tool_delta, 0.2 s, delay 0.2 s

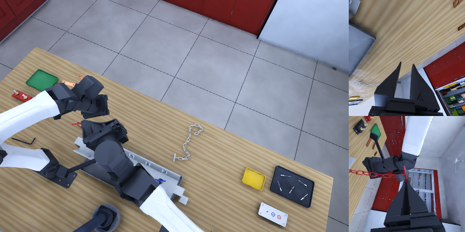R -220 610 267, -45 14 88, -28 -96 0, 2. L -280 856 434, 24 91 33, -17 -30 94, 27. Camera 1788, 5 90 44, 100 -6 0

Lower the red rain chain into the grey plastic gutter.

R522412530537507512498 L500500500500500500500
